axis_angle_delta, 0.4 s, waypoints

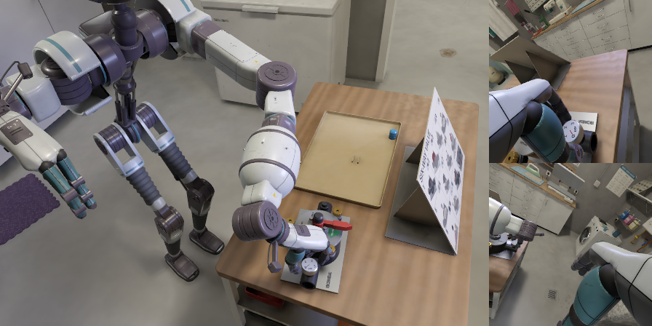R 496 -456 1293, 0 0 -100, 100 0 0, 119, tips 21 -14 152, 30 130 154, 6 130 155. L 836 -127 901, 0 0 -100, -52 -85 0, 30, tips 21 -23 153, 22 -93 155, 9 -54 92. Base. Camera 1124 -569 1795, -52 49 -69, 76 64 -12

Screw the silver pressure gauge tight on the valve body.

right position: 0.0 0.1 0.0
left position: 0.0 0.0 0.0; rotation: 0.01 0.00 -1.00 1.8; gripper: 2.1; thumb: 0.0 -0.5 0.0; index: 0.1 0.7 0.0; middle: 0.0 0.0 -0.1
base: 0.0 0.0 0.0
